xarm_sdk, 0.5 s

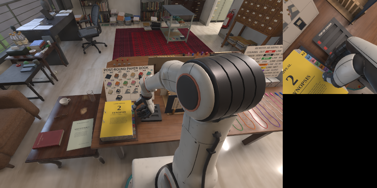R 498 149 116, 0 65 -76, 14 -75 -65, 22, tips 21 45 176, 30 87 178, 6 89 178, -18 88 172, -39 92 155. Base. Camera 20 150 802, 68 -5 -73, -8 -100 0
arm.set_servo_cartesian([498.4, 149.0, 116.3, -139.4, -5.0, 6.0])
arm.set_gripper_position(136)
arm.move_thumb(21.4, 44.7, 176.5)
arm.move_index(29.9, 86.9, 178.0)
arm.move_middle(5.5, 88.7, 178.1)
arm.move_ring(-18.3, 88.4, 172.1)
arm.move_little(-38.8, 91.5, 155.1)
base.move(0.0, 0.0, 0.0)

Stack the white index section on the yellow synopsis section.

arm.set_servo_cartesian([550.7, 66.7, 184.1, -152.0, -3.9, 29.4])
arm.set_gripper_position(131)
arm.move_thumb(21.4, 45.6, 176.5)
arm.move_index(29.7, 87.1, 177.9)
arm.move_middle(5.5, 88.5, 178.0)
arm.move_little(-39.3, 91.0, 155.0)
